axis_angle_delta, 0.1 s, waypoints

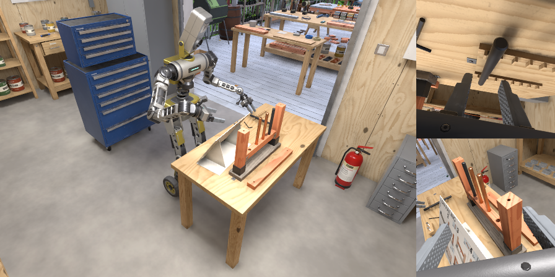R 546 -255 1145, 39 83 -40, 91 -42 0, 100. L 323 481 773, 75 1 -66, 0 100 2, 38. Base. Camera 1294 -1167 1860, -54 60 -59, 73 68 2

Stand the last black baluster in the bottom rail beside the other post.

right position: 0.0 0.0 0.0; rotation: -0.60 0.80 0.07 0.5
left position: -0.2 0.3 -0.2; rotation: -0.81 0.33 0.49 1.5
base: 0.0 0.0 0.0
